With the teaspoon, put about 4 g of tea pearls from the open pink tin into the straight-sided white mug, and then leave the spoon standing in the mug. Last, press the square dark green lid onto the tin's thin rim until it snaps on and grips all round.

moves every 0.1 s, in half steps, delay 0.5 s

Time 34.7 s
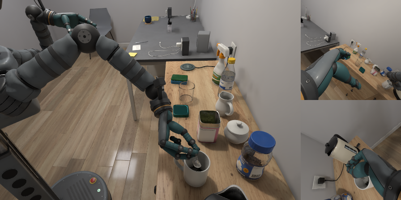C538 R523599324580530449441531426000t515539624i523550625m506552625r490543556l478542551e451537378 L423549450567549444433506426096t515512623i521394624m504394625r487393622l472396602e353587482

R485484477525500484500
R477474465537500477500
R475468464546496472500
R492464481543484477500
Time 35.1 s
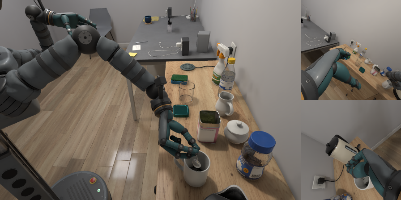C538 R523599324580530448441531426000t515539624i523550625m506552625r490543556l478542551e451538378 L423549450567549444433506426096t515512623i521394624m504394625r487393622l472396602e353587482

R517464508535472484500
R539474534524464489500
R555484551513458494500
R561490559504454499500
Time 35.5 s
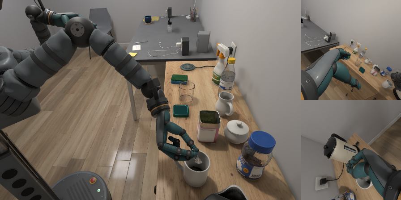C538 R520596319584529455447554435000t516540623i523550625m507552625r490543556l478542551e446525373 L423549450567549444433506426096t515512623i521394624m504394625r487393622l472396602e353587482

R562494563500454500500
R561496565500456500500
R558500562501460502500
R540500544500472500500
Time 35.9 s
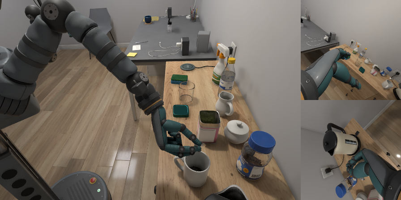C538 R526589323595527482468573440000t516540623i523550625m507552625r490543556l478542551e442518368 L423549450567549444433506426096t515512623i521394624m504394625r487393622l472396602e353587482

R520498525501484498500
R512500519500488500500e510510497
R511500517500490500500e510512499
R511502517500490500500e509512503
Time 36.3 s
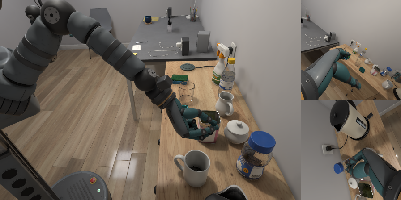C538 R540588339595527515489574433000t516540623i523550625m507552625r490543556l478542551e446519359 L423549450567549444433506426096t515512623i521394624m504394625r487393622l472396602e353587482

R511502516500490500500e510512505
R511498516500488500500e509512503
R511500517500488500500e509514503
R511506517500488500500e512518505
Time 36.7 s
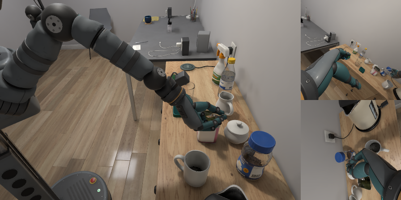C538 R546589345592527527498574433000t516540623i523550625m507552625r490543556l478542551e448521357 L423549450567549444433506426096t515512623i521394624m504394625r487393622l472396602e353587482

R509512516500490500500e512520507
R508514514500492500500e513520509
R508514514500492500500e513522509
R503514512498492499500e512520511
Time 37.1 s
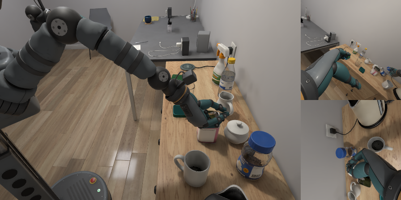C538 R550589350590527535504574433000t516540623i523550625m507552625r490543556l478542551e449523358 L423549450567549444433506426096t515512623i521394624m504394625r487393622l472396602e353587482

R497516505e508516512
R494516500495498497500e506514515
R492518500495500497500e506516515
R489522499494502502500e505520530
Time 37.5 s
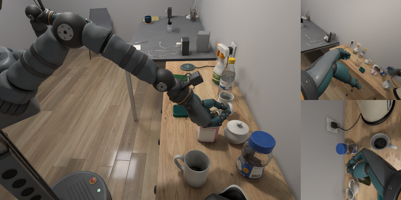C538 R552592353587527540507574433000t516540623i523550625m507552625r490543556l478542551e452527359 L423549450567549444433506426096t515512623i521394624m504394625r487393622l472396602e353587482

R489524497494500502500e503530553
R491522505488500495500e497550588
R489522518471500488500e484580623
R486520531458500485500t503513496m499493497e470600626
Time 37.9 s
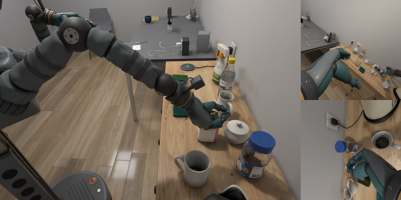C538 R552596354587527542510572432000t516540623i523550625m507552625r490543556l478542551e453529360 L423549450567549444433506426096t515512623i521394624m504394625r487393622l472396602e353587482

R484514538453500483500e462604605
R485514536460500485500e461590574
R487520527470500490500e471572544
R491524519481500493500e480556525
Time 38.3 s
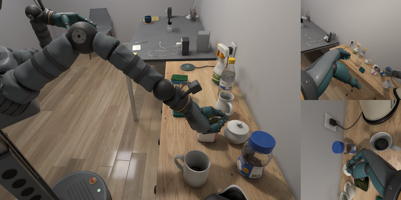C538 R551601354587530539511566426000t516540623i523550625m507552625r490543556l478542551e452540378 L424549450567549444433506426096t515512623i521394624m504394625r487393622l472396602e353587482

R491524517490500495500e489538514
R492520515495500497500e495520506
Re500508500 Le504504499
hold
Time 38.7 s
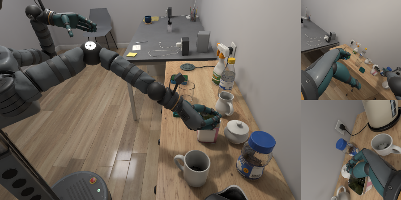C538 R549606363590532529517535408000t516539624i523550625m507551625r490543556l478542551e444560396 L423549450567549444433506426096t515512623i521394624m504394625r487393622l472396602e353587482

hold
hold
hold
hold
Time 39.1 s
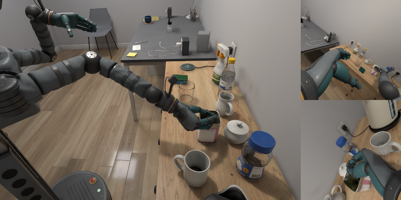C538 R548610366591531528518530406000t516539624i523551626m507551625r490543556l478542551e441565398 L423549450567549444433506426096t515512623i521394624m504394625r487393622l472396602e353587482

R497500497
hold
R497500497
hold
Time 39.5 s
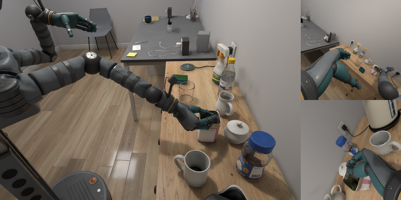C538 R548610366591531528518530406000t516539624i523551626m507551625r490543556l478542551e441565398 L423549450567549444433506426096t515512623i521394624m504394625r487393622l472396602e353587482

hold
R493502511498500499500t502514495i499493497
R490504524
R491502526500500500500
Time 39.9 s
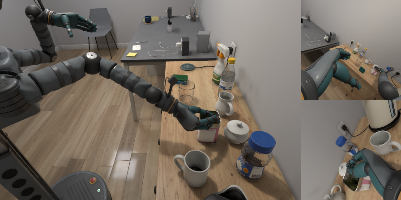C538 R548610366591531528518530406000t516539624i523551626m507551625r490543556l478542551e441566398 L423549450567549444433506426096t515512623i521394624m504394625r487393622l472396602e353587482

R493498519507500502500
R497498503518500505500i497494498
R502500485529500508500
R506500471534500511500
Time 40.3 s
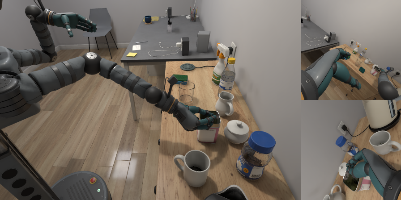C538 R547610367591531527518529406000t516539624i524551625m507551625r490543556l478542551e440566399 L423549450567549444433506426096t515512623i521394624m504394625r487393622l472396602e353587482

R506500465537500512500
R506498465537500512500e543434433
R505496467534500511500e540442430
R506494469534500511500e535452427
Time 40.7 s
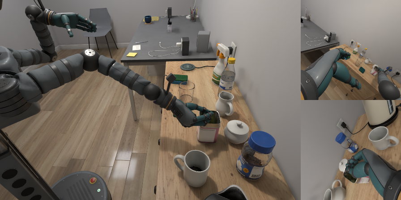C538 R546611370590531530517538409000t516540624i524551626m507552625r490543556l478542551e442560398 L423549450567549444433506426096t515512623i521394624m504394625r487393622l472396602e353587482

R504496470535500513500e531458422
R504496472534500511500e527468423
R503500474534500511500e523486435
R503504476534500511500e521504450
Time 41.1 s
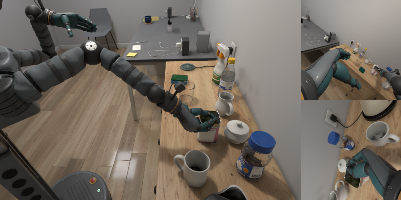C538 R548610363588529538512563423000t516540624i524551626m507552625r490543556l478542551e450548385 L423549450567549444433506426096t515512623i521394624m504394625r487393622l472396602e353587482

R501506477535500513500e518516463
R501508481531502514500e517524472
R499510484530504516500e516528477
R500510485530504518500e515534479
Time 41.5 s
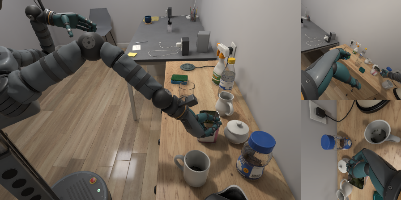C538 R550610358586525545507581442000t516540624i524551626m507552625r490543556l478542551e456541370 L423549450567549444433506426096t515512623i521394624m504394625r487393622l472396602e353587482

R499508488530502518500e514536477
R497508490532502516500e512536476
R495504491533504511500e511530474
R491494490529508506500
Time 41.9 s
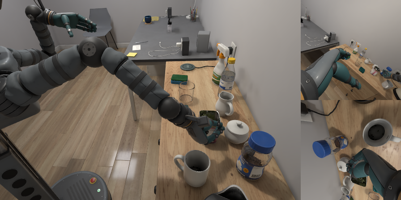C538 R551611353584522550497593464000t516540624i524551626m507552625r490543556l478542551e459544363 L423549450567549444433506426096t515512623i521394624m504394625r487393622l472396602e353587482

R485484492526512503500
R484480494521512500500
R486482496515510500500
R493490496508506500500
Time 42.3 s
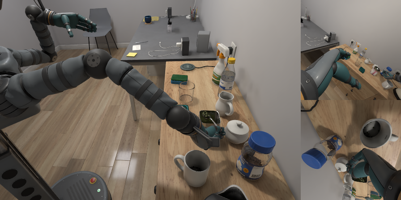C538 R551614351582520553484598487000t516540624i524551626m507552625r490543556l478542551e462551357 L424549450567549444433506426096t515512623i521394624m504394625r487393622l472396602e353587482

hold
hold
R496498501
hold
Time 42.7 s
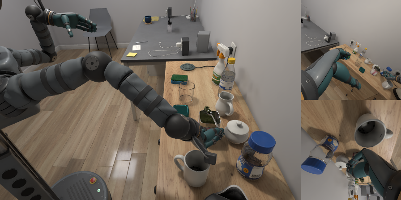C538 R549610349586513549481598508000t516540624i524551626m507552625r490543556l478542551e461547355 L423549450567549444433506426096t515512623i521394624m504394625r487393622l472396602e353587482

hold
hold
hold
R496496499
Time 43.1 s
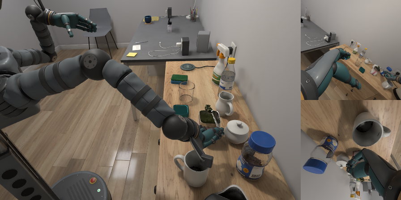C538 R549610349587512548482598509000t516540624i524551626m507552625r490543556l478542551e461547355 L424549450567549444433506426096t515512623i521394624m504394625r487393622l472396602e353587481

R492492494499504496500
R486488487496510495500
R474480476496518493500
R463476467495526491500
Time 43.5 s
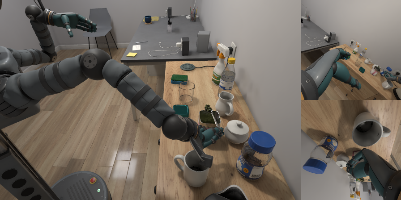C538 R549610349587512548482598509000t516540624i524551626m507552625r490543556l478542551e461547355 L423549450567549444433506426096t515512623i521394624m504394625r487393622l472396602e353587481

R453480460496530493500
R447486453497532497500
R444490450499534498500
R442494450499534498500e482474518
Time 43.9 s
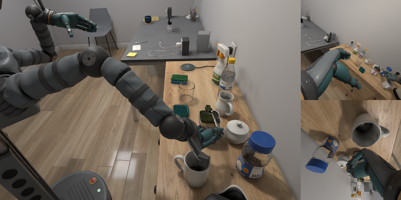C538 R547608345591510541486599508000t516540624i524551626m507552625r490543556l478542551e459542357 L424549450567549444433506426096t515512623i521394624m504394625r487393622l472396602e353587481

R444494450498532501500e484478515
R445492447496530501500e486484517
R446490445496528501500t503513495m498493496e489490514
R448490444494526502500e491492513
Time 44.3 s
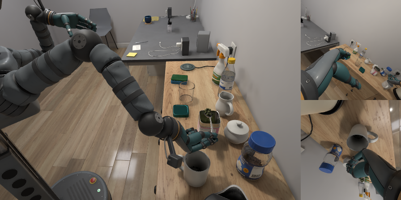C538 R538604336597507521491599508000t516540624i524551626m507552625r490543556l478542551e455534362 L423549450567549444433506426096t515512623i521394624m504394625r487393622l472396602e353587481

R450490444492524502500e493494511
R455492447489524505500m500495497e493498512
R465494458482520509500e493504525
R476494474475512514500e494510535
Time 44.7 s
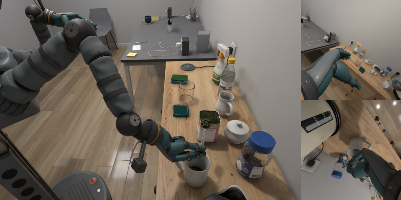C538 R526603324600508497493599508000t516540624i524551626m507552625r490543556l478542551e452529365 L423549450567549444433506426096t515512623i521394624m504394625r487393622l472396602e353587481

R487498491466506518500e492516544
R496502501459504525500
R503502510458502527500
R506498513458500527500
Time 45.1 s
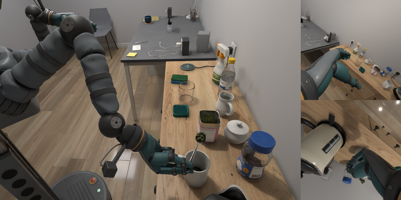C538 R516602311597510478490599503000t516540624i524551626m505552625r490543556l478542551e450529368 L423549450567549444433506426096t515512623i521394624m504394625r487393622l472396602e353587482

R509496516458500527500
R512492519457500525500e496470472
R515490523457500525500
R514492525457500525500
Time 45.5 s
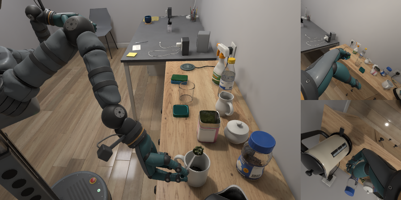C538 R514602309594519470474594477000t516540624i524551626m505552625r490543556l478542551e448532378 L423549450567549444433506426096t515512623i521394624m504394625r487393622l472396602e353587481

R515492529455500526500
R515494531456502528500
R517494530459502525500
R515494529463502521500
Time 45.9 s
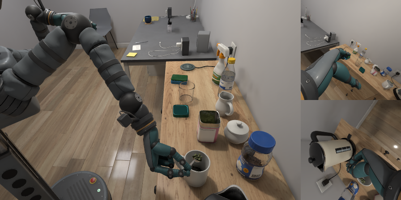C538 R516602313589526464457575449000t516540624i524551626m505552625r490543556l478542551e447527374 L423549450567549444433506426096t515512623i521394624m504394625r487393622l472396602e353587481

R511494524472500517500e509544524
R506496515481500512500e506534519
Re503520512
R498498501
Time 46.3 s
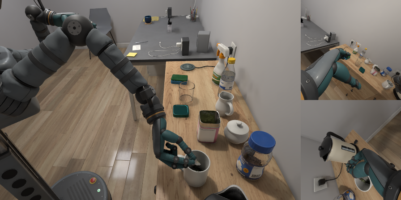C538 R521600319583531454445544429000t516540624i524551626m505552624r490543556l478542551e450533374 L423549450567549444433506426096t515512623i521394624m504394625r487393622l472396602e353587481

Rt502512495i498492497m500495498
hold
hold
hold
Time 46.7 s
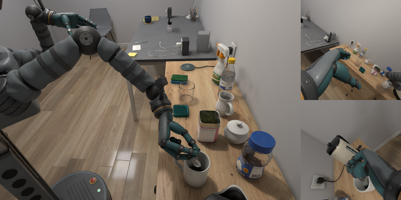C538 R523600324580531448440523423000t516540624i524551626m505552624r490543556l478542551e451539378 L423549450567549444433506426096t515512623i521394624m504394625r487393622l472396602e353587482

hold
R496498501
hold
hold
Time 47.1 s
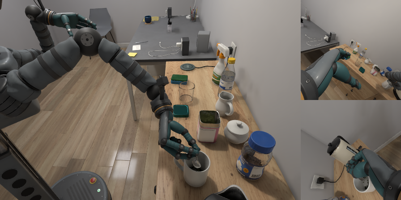C538 R523600324580531448441523423000t516540623i524551626m506552625r490543556l478542551e451539378 L423549450567549444433506426096t515512623i521394624m504394625r487393622l472396602e353587482

R498500499498500501500
hold
R494494493507500496500
R487486485519500488500
R481478472530500481500
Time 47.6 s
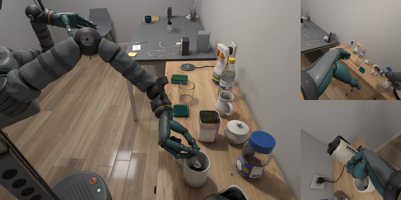C538 R523600324580531448441523423000t516540623i524551626m506552625r490543556l478542551e451539379 L423549450567549444433506426096t515512623i521394624m504394625r487393622l472396602e353587482

R476470461542498473500
R485466471546490474500
R505464496542478479500
R530468523530466487500
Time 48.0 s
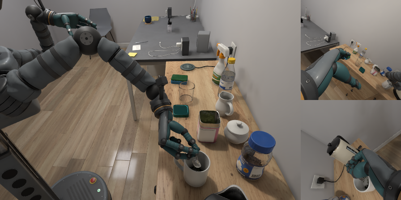C538 R522599323581531450442530425000t516540623i524551626m506552625r490543556l478542551e450536378 L424549450567549444433506426096t515512623i521394624m504394625r487393622l472396602e353587482

R548478544515458494500
R561488559508456498500
R565492564502454499500
R563496565500454500500
